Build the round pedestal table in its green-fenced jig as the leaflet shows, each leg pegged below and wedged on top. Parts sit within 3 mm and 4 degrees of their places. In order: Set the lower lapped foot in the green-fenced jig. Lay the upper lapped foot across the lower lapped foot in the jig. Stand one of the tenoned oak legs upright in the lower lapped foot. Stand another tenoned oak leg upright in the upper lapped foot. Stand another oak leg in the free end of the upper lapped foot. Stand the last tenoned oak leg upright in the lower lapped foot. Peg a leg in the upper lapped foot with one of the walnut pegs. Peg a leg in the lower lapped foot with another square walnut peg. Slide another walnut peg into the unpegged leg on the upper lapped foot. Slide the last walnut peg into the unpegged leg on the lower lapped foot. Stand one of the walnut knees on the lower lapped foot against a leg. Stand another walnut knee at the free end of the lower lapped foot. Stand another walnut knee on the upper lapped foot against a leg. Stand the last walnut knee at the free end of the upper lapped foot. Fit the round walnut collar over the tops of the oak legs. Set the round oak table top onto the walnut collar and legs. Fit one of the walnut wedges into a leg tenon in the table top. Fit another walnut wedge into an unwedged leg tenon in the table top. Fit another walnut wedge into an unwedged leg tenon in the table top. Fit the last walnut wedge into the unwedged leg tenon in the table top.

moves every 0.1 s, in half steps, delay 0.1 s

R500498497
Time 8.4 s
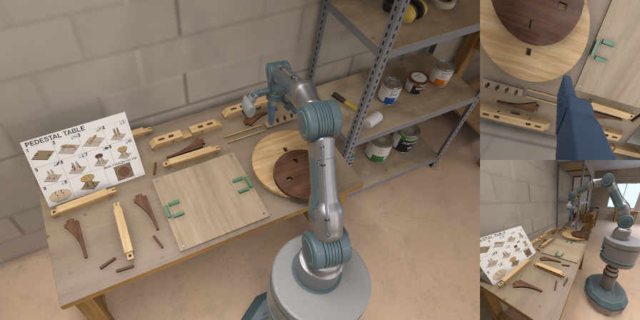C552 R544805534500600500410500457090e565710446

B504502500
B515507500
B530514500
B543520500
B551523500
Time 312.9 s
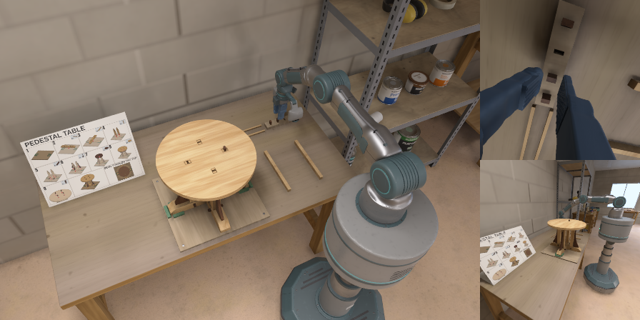C552 R561866599500600500541500409024e592749525

hold
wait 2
R499498496
hold
hold
R501496499
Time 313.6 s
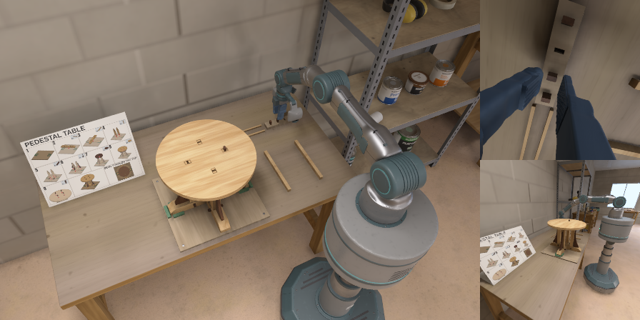C552 R561866599500600501541501409024e591748525

hold
R500508500
R497526500500500503500
R497538500
R499532501501498501500
R500520500
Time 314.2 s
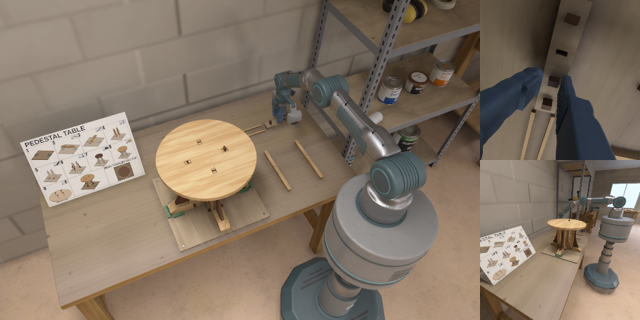C552 R560872600499600500541501409024e592754525

hold
hold
hold
hold
R500498497501500501488
hold
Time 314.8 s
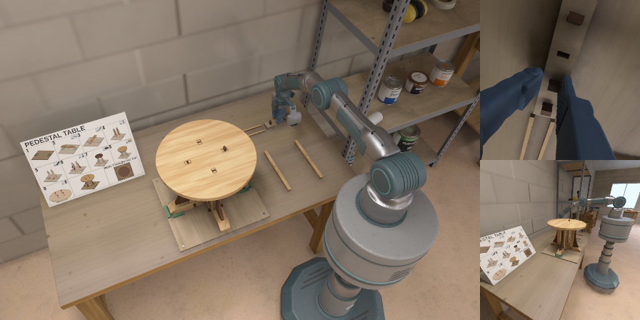C552 R560874600499600501542501409024e592757525

hold
hold
R501496499500500500496
hold
hold
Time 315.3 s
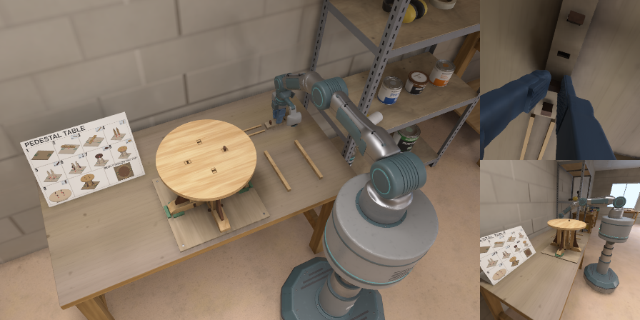C552 R560874600499600502542502409014e592757525

R501496496
hold
hold
hold
R500480497
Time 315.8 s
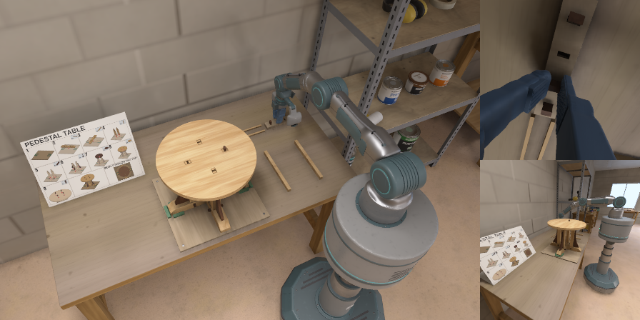C552 R560874600499600502542502409014e592757525

R500460497
R493440490500496500500
R483434480499490499500
R463422464500480497500
R446414450500472497500
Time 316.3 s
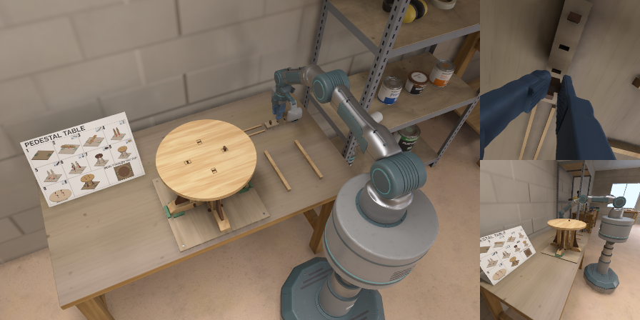C552 R558864599499600502545502411014e591746524

R433410437500466497500
R430412434500464497500
R430416434500462497500
R430416434499462499500
R430418432500462500500
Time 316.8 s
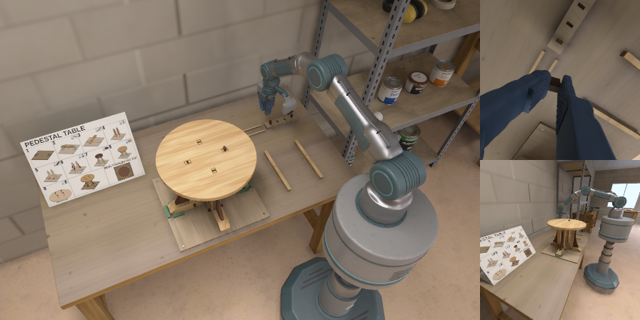C552 R542842584501600503569502428014e582723514

R428418433500462500500
R428418433501462499500
R428418433501462499500
R430418432500462500500
R431418430500462500500
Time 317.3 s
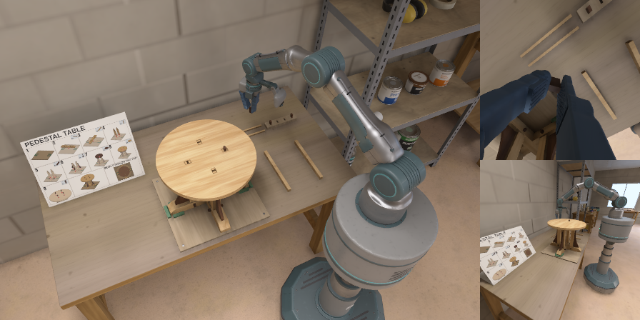C552 R523822567501600504590501456014e574707501

R431422430500462500500
R431424427501462499500
R430428426501462499500
R430434420500462500500
R430446412499462499500
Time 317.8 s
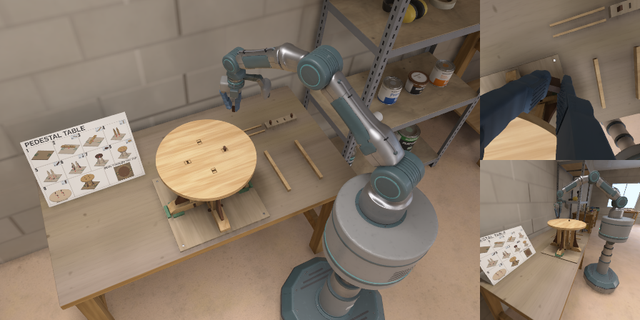C552 R504802549500600506599500489014e568697487

R428460408499462499500
R428480402496464499500
R431496399496466499500
R434510399496466499500
R436516402496468499500
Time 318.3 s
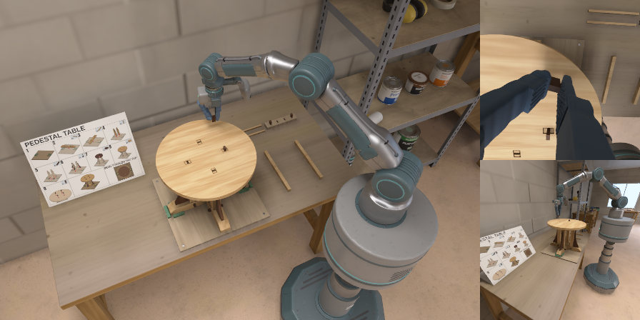C552 R484794525501600504598498522014e560696475

R448516419496474499500
R464512440499482499500
R484504468497490500500
R497498489499496501500
hold
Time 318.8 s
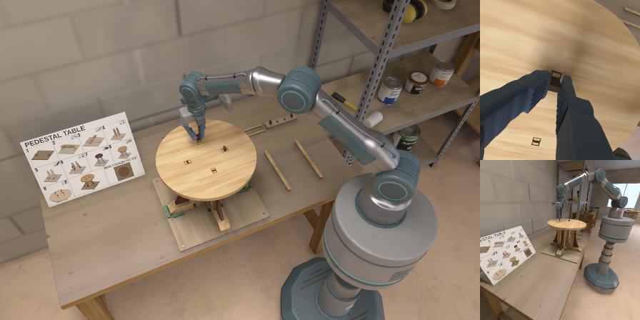C552 R472798507502600502591497542014e552701467

hold
R504498499
hold
R504500499499500501500
R504504496496502504500
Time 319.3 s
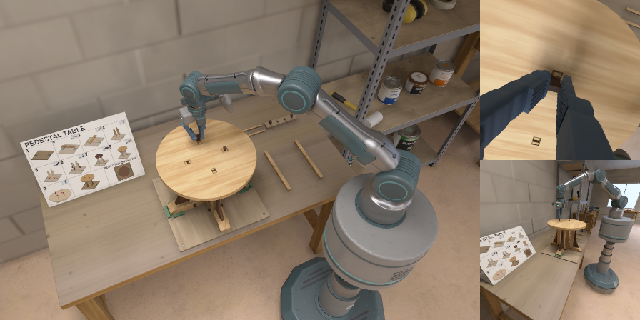C552 R472798507502600502591498542014e553701467

R506506494494502506500
hold
R504500499
R503506500
R503510500
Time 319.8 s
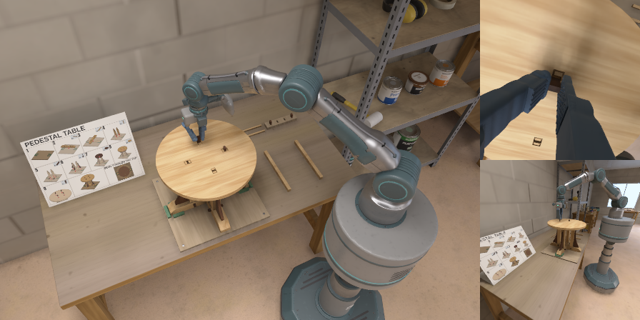C552 R472800506499600499591501541014e553700468

hold
hold
hold
hold
R504496499
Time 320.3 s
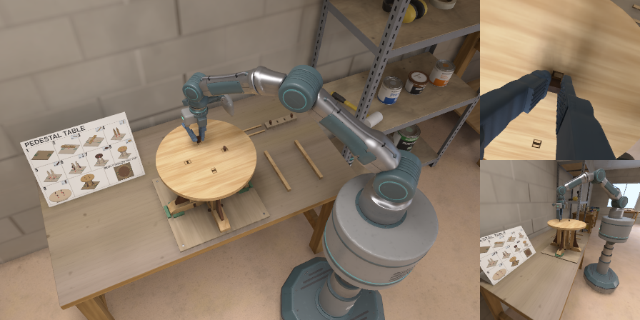C552 R472801506499600499591501541014e553701468

R504492499
R504490499
hold
hold
hold
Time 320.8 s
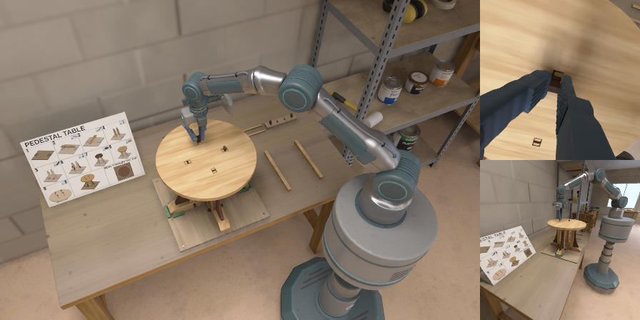C552 R472800506499600499591501541014e553700468

hold
hold
R504496499
R506496500
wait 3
R504498499506498500500
R504502499510498498500
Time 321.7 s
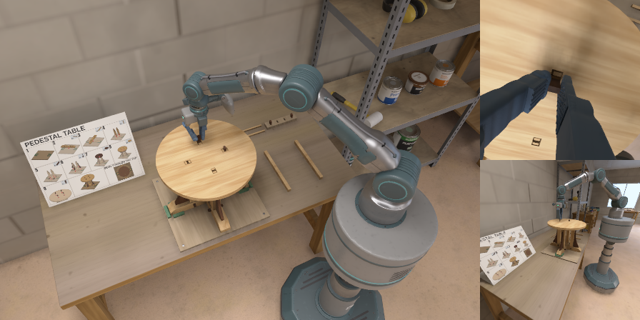C552 R473800507499600499591501541014e554700468

R503506497508500500500
R501510499
R503506500
hold
hold
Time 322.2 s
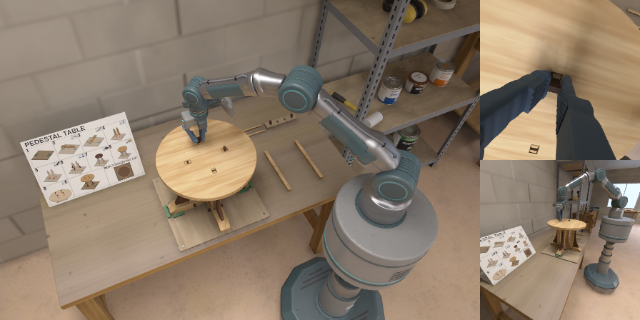C552 R473802507500600504591499542014e553700467

hold
R501504499
R501510499
R501510499
R504506499
R504502499
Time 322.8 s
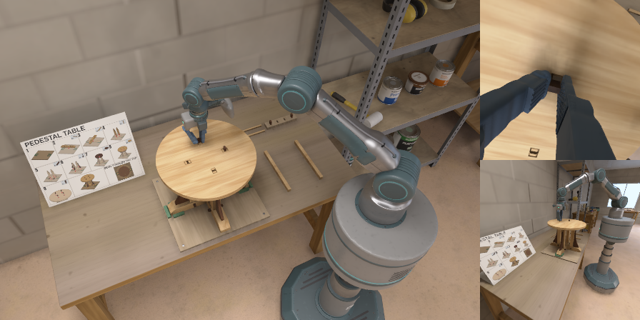C552 R472804506499600504591499542014e553701467

hold
hold
R504498499500500500510
hold
hold
hold
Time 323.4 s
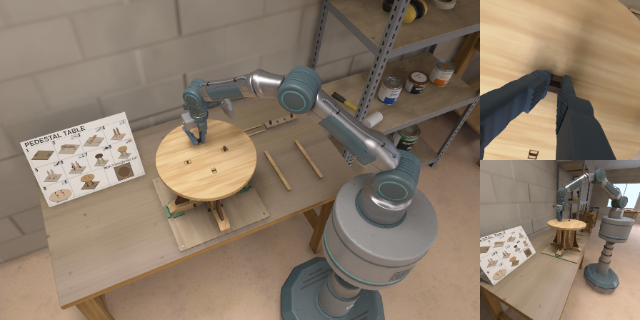C552 R473805506499600504591499542018e552701467

hold
hold
R506484500
R509462503
R524452524501506501500
R549462556501518501500
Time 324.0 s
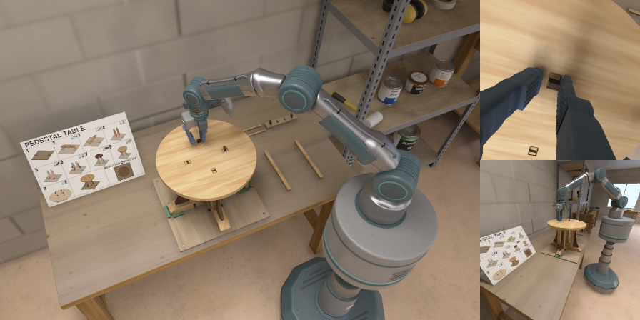C552 R473802507500600504591499542024e553699467

R572480584500526500500
R579492597500530500500
R582502599500532500500
R583508598500534500500
R586518595501534499500
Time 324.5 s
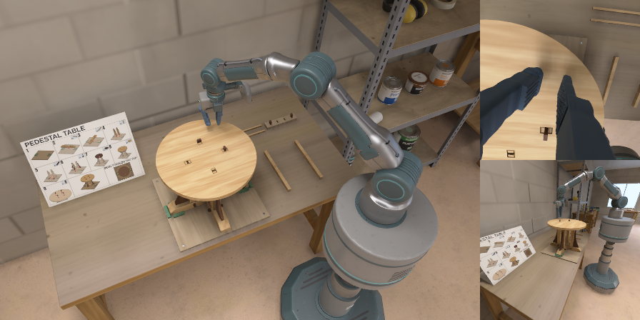C552 R489797527500600504598499521024e563694476

R586530589501534499500
R586544584501534499500
R584554580500536500500
R583560575500536500500
R583564572500536500500
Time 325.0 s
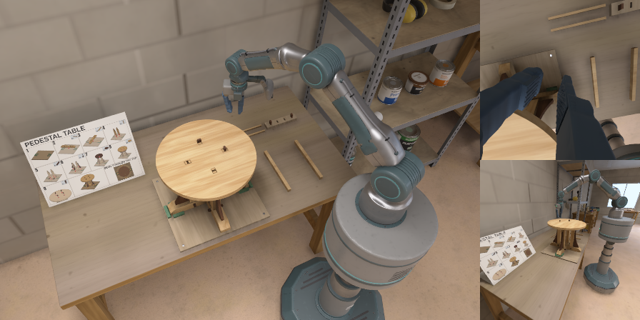C552 R511807550501600504599499489024e571697489

R584566571500536500500
R584568568500536500500
R584568568500536500500
R582568568501536501500
R583568570501536501500
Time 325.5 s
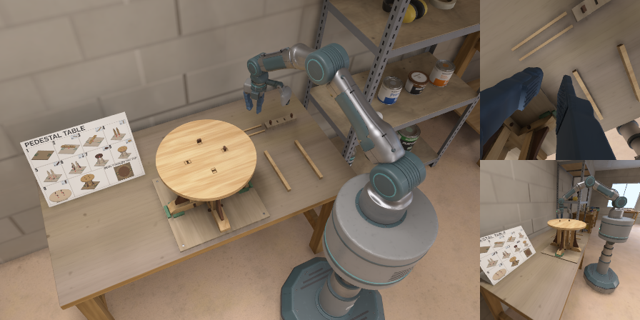C552 R532825569502600502591499458024e578707503

R583570567500536500500
R583570567500536500500
R583570567501536501500
R582568568501536501500
R583568567501536501500
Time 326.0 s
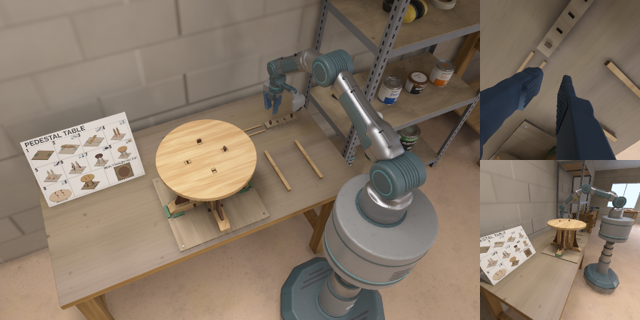C552 R553844587502600501572499431024e587722517

R581570565501536501500
R580568564501536501500
R571560556501532501500
R557546545501524501500
R537528528503516500500
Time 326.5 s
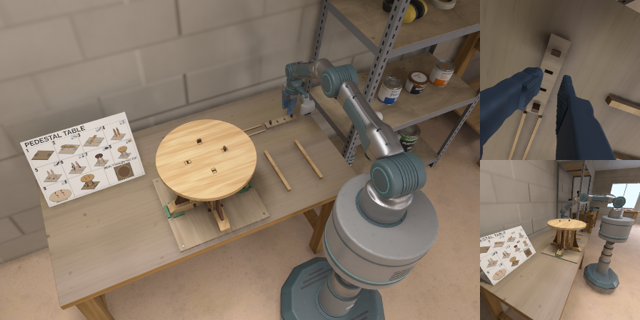C552 R574862604500600500547499412024e599746527

R517512511
hold
hold
hold
hold
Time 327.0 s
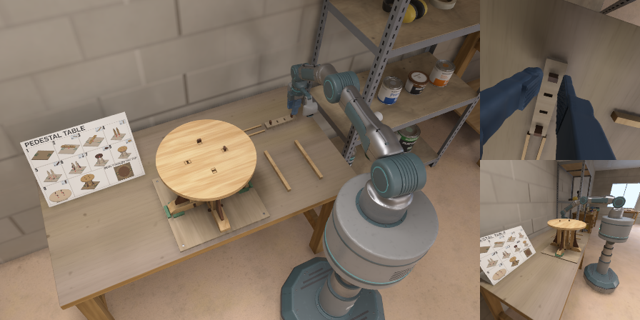C552 R579866608500600501540500409024e602752528

R499496496
R497496494
R497496494
hold
hold
R500518497500498503500
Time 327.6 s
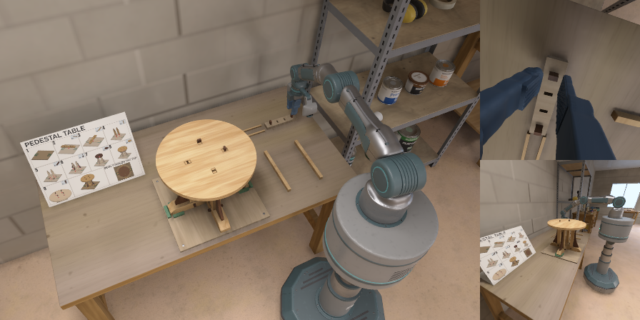C552 R579866608500600501540500409024e602752528

R500536500
R500540500
R499526501
R499512499
hold
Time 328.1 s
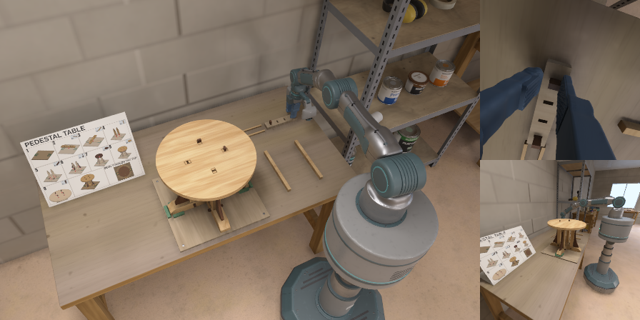C552 R578874608499600500541501409024e602761528

hold
R501496496500500500488
hold
hold
hold
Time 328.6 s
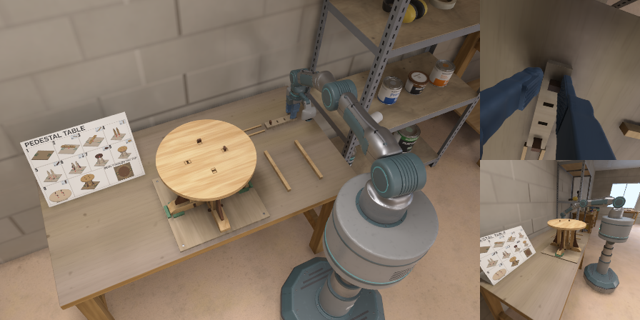C552 R578874608499600500541501409024e602762528

R500498494500500500496
hold
hold
hold
R500478497
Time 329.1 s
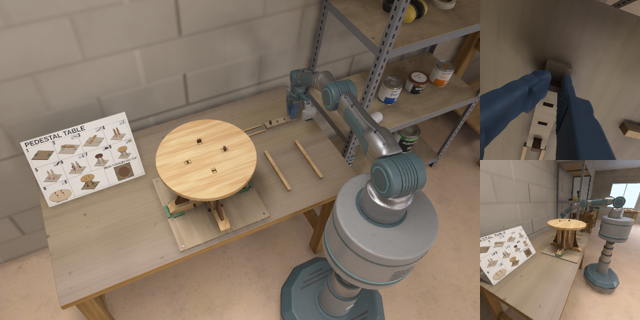C552 R578874608499600500541501409014e602762528

R499458496500498500500
R491438486501494499500
R484432468500490500500
R470422445499484499500
R458418423499476499500
